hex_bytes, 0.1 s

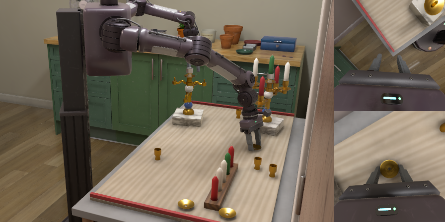R 380 701 1503, 19 97 -17, -67 0 -74, 53. L 157 530 2116, 11 97 -21, -88 0 -47, 44. Base. Camera 729, 0 34 94, 100 -1 0

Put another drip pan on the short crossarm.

8098087BE80080080096D800800800800800800991800800800
